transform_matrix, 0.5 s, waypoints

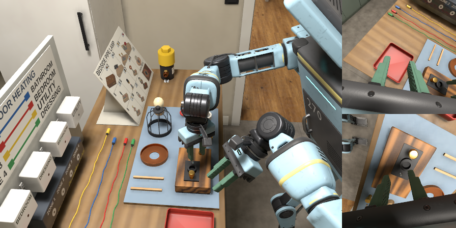R 510 -29 129, 0 0 -100, 93 37 0, 35. L 506 177 241, 71 6 -71, 8 -100 0, 35. Base. Camera 680 700 927, -10 -76 -64, -99 16 -4
right matrix: -0.367 0.930 -0.004 0.510 0.930 0.367 -0.002 -0.029 -0.001 -0.005 -1.000 0.129; gripper: 0.035
left matrix: 0.703 0.083 0.706 0.506 0.060 -0.997 0.057 0.177 0.709 0.002 -0.705 0.241; gripper: 0.035
base: 0.000 0.000 0.000

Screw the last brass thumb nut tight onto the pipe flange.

right matrix: -0.994 0.113 -0.014 0.462 0.113 0.994 -0.011 -0.111 0.013 -0.012 -1.000 0.114
left matrix: 0.704 0.084 0.705 0.506 0.060 -0.996 0.058 0.178 0.708 0.001 -0.706 0.240
